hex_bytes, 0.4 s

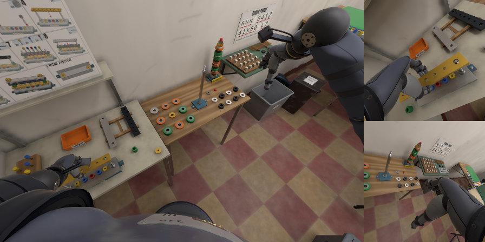R 294 333 432, 0 100 0, 18 0 98, 96, tips 15 -12 123, 21 106 124, 4 106 125, -13 107 122, -28 104 102. L -410 606 179, 0 100 -2, 54 -1 -84, 30, tips 15 -25 124, 24 -70 126, 6 -70 125, -10 -43 56, -22 -42 51. Base. Camera 1521, 0 82 57, 100 0 0

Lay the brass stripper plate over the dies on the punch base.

8008008008008008000008008008008008008008008008008008008008008008008097F9925800800800D7E800800800800800800800800800800800800800800800800800800
